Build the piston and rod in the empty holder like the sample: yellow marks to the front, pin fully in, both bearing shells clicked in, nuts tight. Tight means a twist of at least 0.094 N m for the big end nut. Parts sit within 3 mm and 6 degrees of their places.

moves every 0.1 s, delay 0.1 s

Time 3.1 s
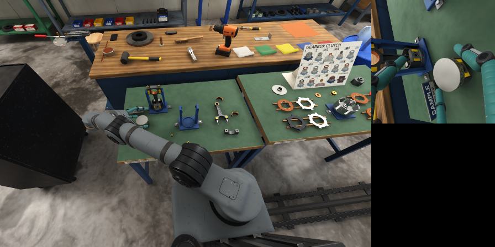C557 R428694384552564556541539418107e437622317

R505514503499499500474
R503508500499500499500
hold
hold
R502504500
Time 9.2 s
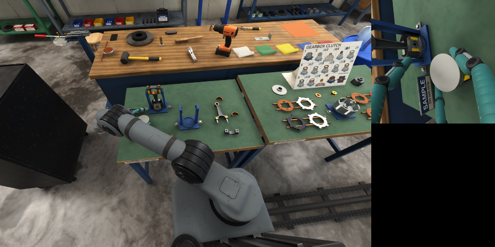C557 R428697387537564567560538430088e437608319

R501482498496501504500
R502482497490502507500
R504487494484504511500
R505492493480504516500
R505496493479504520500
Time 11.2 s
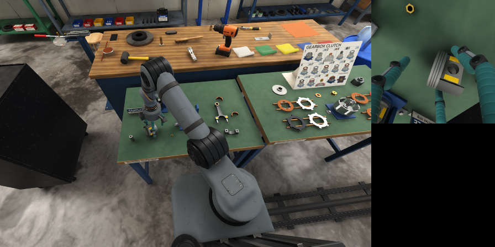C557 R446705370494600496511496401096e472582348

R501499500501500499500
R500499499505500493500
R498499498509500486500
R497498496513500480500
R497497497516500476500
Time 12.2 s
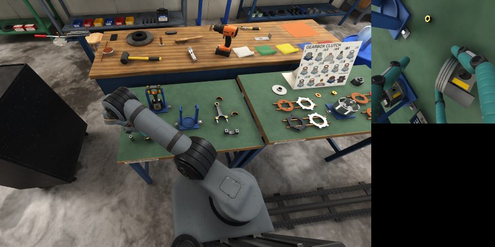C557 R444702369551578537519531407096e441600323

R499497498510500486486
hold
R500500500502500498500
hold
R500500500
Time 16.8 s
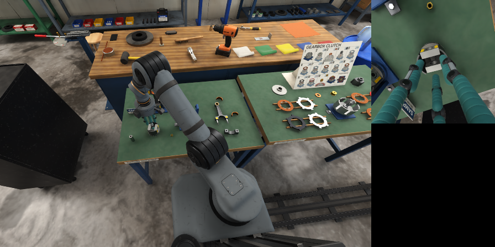C557 R443692369500600500542500409039e471574342

R518517501500496501500
R510518501500497501500
R504519500
R501517499
R500510500
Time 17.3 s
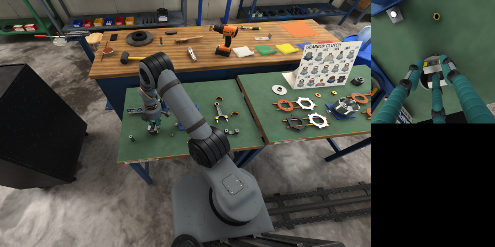C557 R450701370499600500547500412039e472578346

hold
R500500500
R500500499500500500471
hold
hold
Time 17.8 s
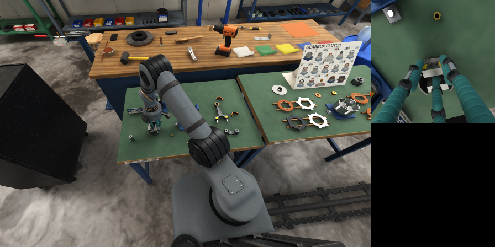C557 R450703369499600500547500412036e472579346

hold
R500500500
hold
hold
hold
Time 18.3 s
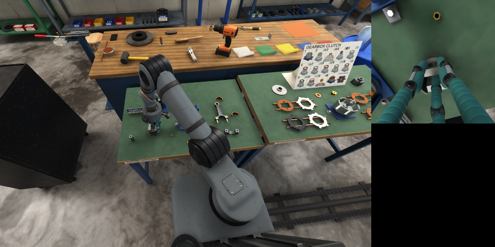C557 R450703369499600500547500412027e472579346

hold
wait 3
R499501501
hold
hold
R500490500500501500500
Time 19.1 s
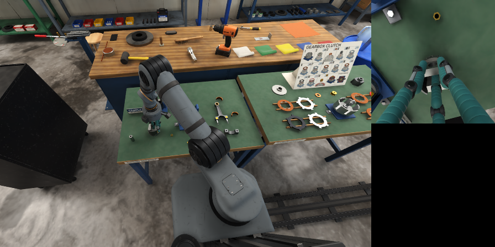C557 R450703370500600500547500412026e471579346

R503480498500503500500
R511474494500507501500
R520474489500513501500
R532474485500522500500
R542476483500529499500
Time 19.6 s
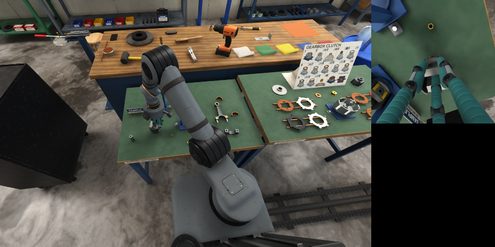C557 R458691365499600501528501404026e479566341

R549484483500535499500
R553493484500539499500
R555502488499542500500
R555509493498544500500
R552515499498542500500
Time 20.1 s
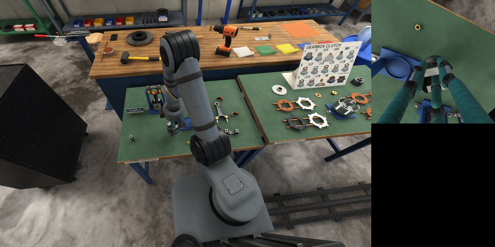C557 R486688359500600501456501410026e494558342

R547518504499538501500
R536516506500528501500
R524511506500517500500
R511506504500508500500
hold
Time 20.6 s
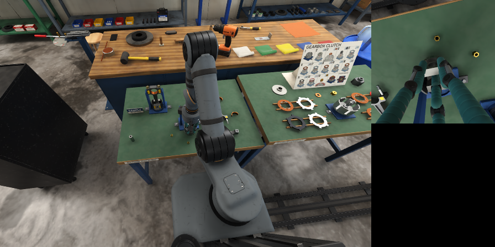C557 R503696361500600499421500439026e506564352

R500499499
hold
hold
R498500510
R496500520499500499500
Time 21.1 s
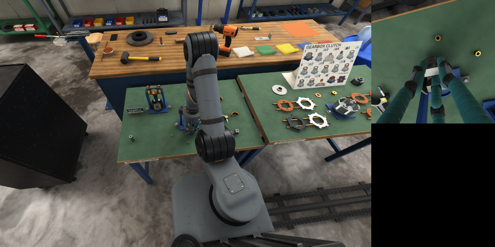C557 R502696363500600500421500439026e506564353

R495500525
R496500525
R497500522
R497499521
R497499520
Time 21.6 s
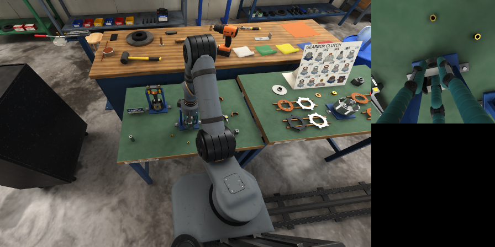C557 R500696375501600498421500439026e506568356

R498499517
R499499510
hold
hold
hold
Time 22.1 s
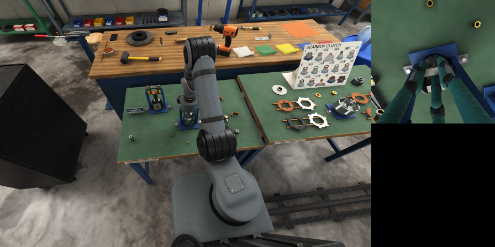C557 R500696380501600499421500439026e506569357

hold
R499500499
R499502498
R499504498499500500500
R500504499
R500504500
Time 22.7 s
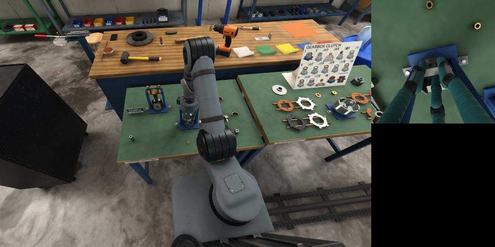C557 R499698379501600497421499439026e505571358

R500504500
R500504500
R500503500
R500503500
R500499500500500500500
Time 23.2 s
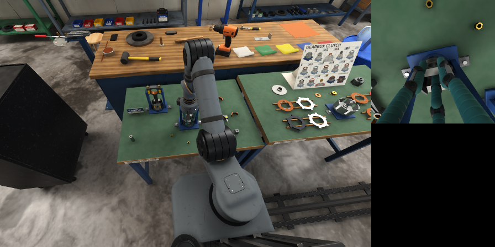C557 R499700379501600498421499439026e505572359

hold
hold
hold
hold
hold
R500499500500500500510
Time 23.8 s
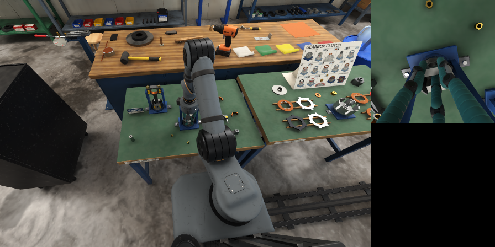C557 R499700379501600498421499439026e505572358

R500500500
hold
hold
hold
R500492500
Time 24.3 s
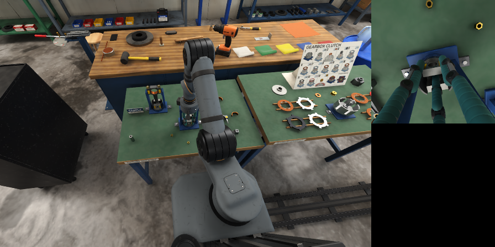C557 R499700379501600498421499439036e505572358

R500480499
R501478493
R502485485
R503491478
R503493475
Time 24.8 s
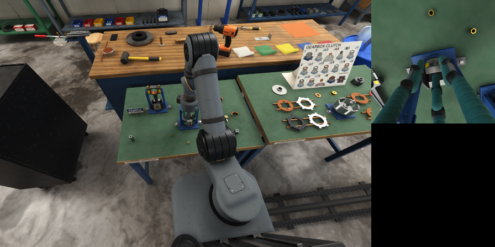C557 R500691374501600498421499439036e506563352

R504487481501503500500
R505476491503506501487
R508463499504508502500
R510452503506511502500
R512452508506514503500
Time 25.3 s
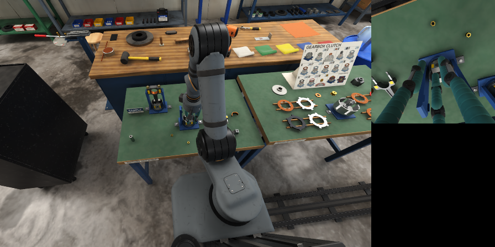C557 R504676369498600506414501449024e511550337

R514459513506515503500
R521469526505517503500
R529476540505522503500
R534484549505525504500
R536493551505524504500
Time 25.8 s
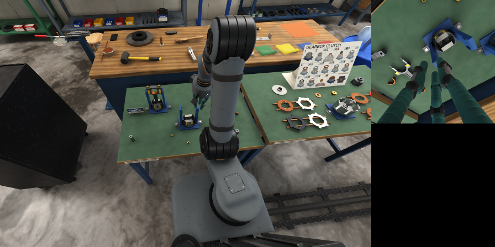C557 R516659385496598517401499484023e521545331

R537502552505523503500
R537509552505523503500
R537515550506522503500
R537520549506521503500
R537525546506521504500
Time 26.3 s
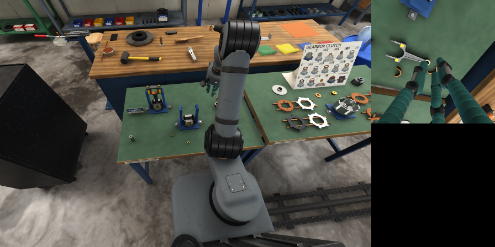C557 R535665413499597525404493525023e531557348

R536529544506520504500
R537534540505520503500
R536539535505519503500
R535544527505518503500
R534547519504517503500
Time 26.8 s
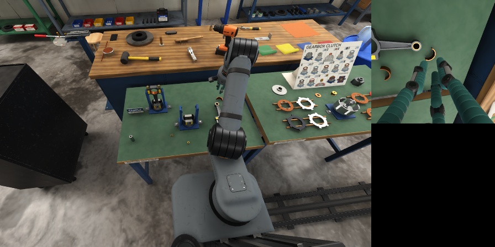C557 R554684433503595531420484557023e543578364

R528543511503514503500
R519534504503510502500
R510521500502505500500
hold
R500501500
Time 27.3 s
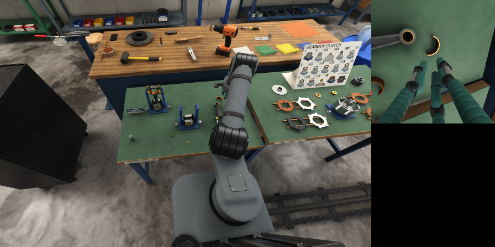C557 R563699435506594533430480569023e549590368

hold
hold
hold
R489503509500500501500
R479506517
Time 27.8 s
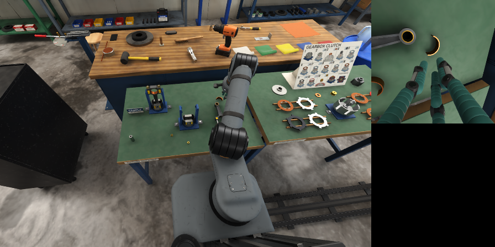C557 R562699437505594534430479569023e548591369

R481513517
R490518511
R497522506
R501521505
R501513503501500500500
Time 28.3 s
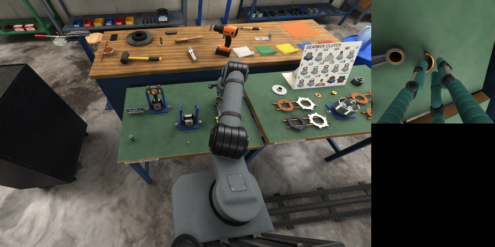C557 R557709442505594533430480569023e545603372

hold
R499500500
R500500500500500500477
hold
hold
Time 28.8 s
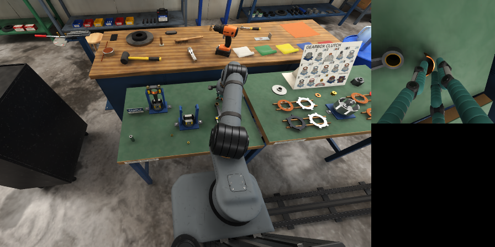C557 R557710443505594534430479569016e545604372

hold
hold
hold
hold
hold
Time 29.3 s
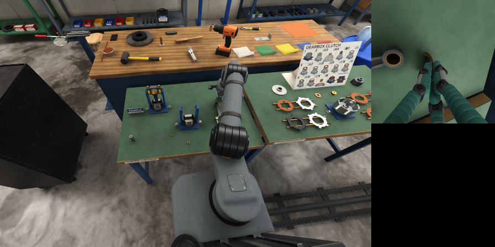C557 R557709443505594534430479569004e545604373

R500504500
hold
hold
R500494497
R500484492499498500500
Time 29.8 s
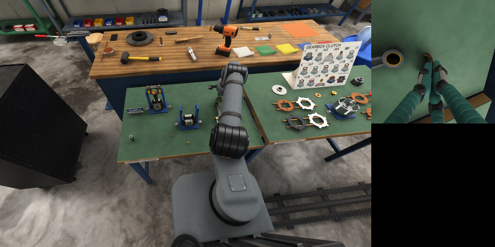C557 R557708442505594534430479569004e545602372

R500475482496496500500
R500474470494494499500
R499479460492492499500
R498485451490490499500
R498492444488489499500
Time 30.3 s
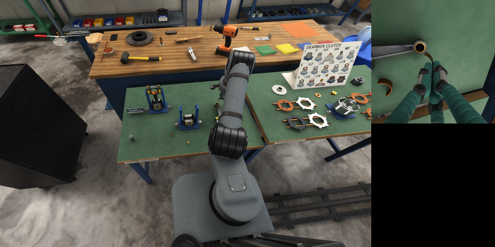C557 R557697425503597525422487561004e545583366

R498499440487488499500
R498506440487486500500
R499511443487486500500
R500513455489488501500
R500512469491490501500
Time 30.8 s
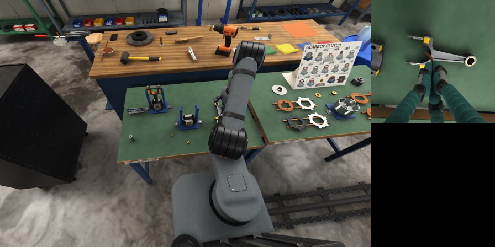C557 R556699396500600505409498542004e548576362

R500508484494494501500
hold
hold
hold
R497509501500499499500
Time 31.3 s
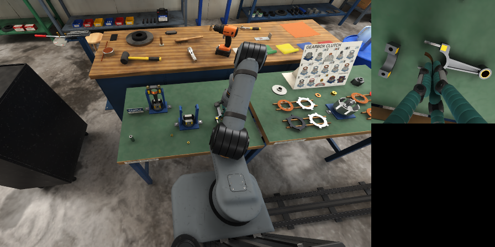C557 R557701392499600500407499538004e549577363

R495519501
R495521501501499499500
R498517500501499500510
R500509500500500500509
R501502500
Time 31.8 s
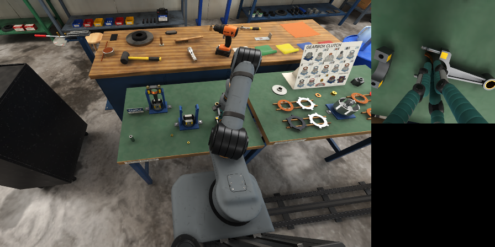C557 R555710392500600500407500536013e548584366

hold
R500498500
R500489500
R501480498
R502483491
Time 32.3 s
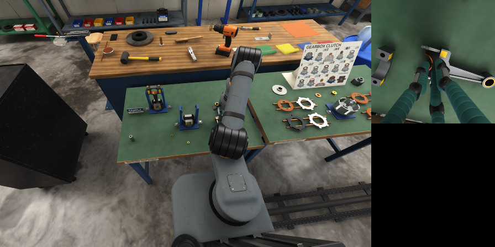C557 R555705392501600500407500536015e548580364

R503493483500500500494
R503504483
R502511486
R501517492
R500519499
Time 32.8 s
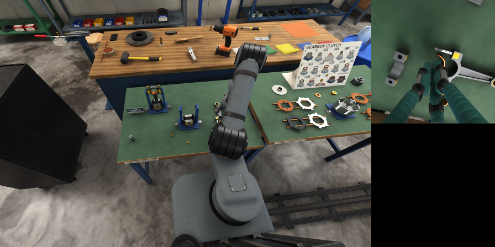C557 R556708385500600500407500536008e550579363

R499513507
R498505513
R498501515
R498500515
R498500516
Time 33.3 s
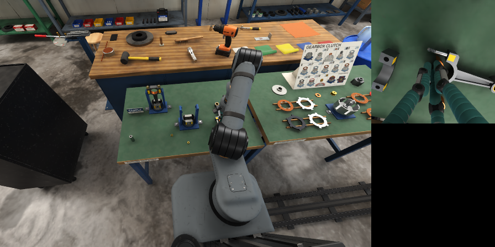C557 R556711391500600500407500536008e549584366

R498498514
R499489507
R500480502
R499481504
R498488511500500501533
